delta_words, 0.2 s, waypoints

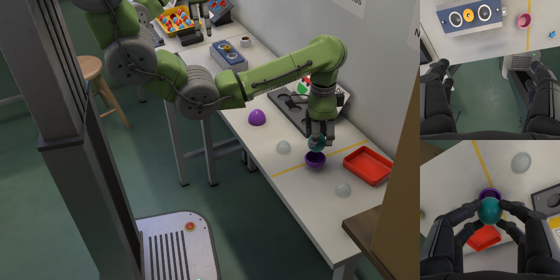R 216 742 832, 0 100 0, 0 0 100, 25, tips 20 -20 146, 18 21 146, -18 18 146, -18 -18 146. L -95 637 1347, 0 100 0, 18 0 -98, 126, tips 18 74 147, 18 -74 147, -18 -74 147, -18 74 147. Camera 843, -6 65 75, 100 10 0

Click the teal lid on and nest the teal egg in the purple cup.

R left 1 down 27 tipaway 0 close 15t499515494i500480492m500480492r501519492 L right 0
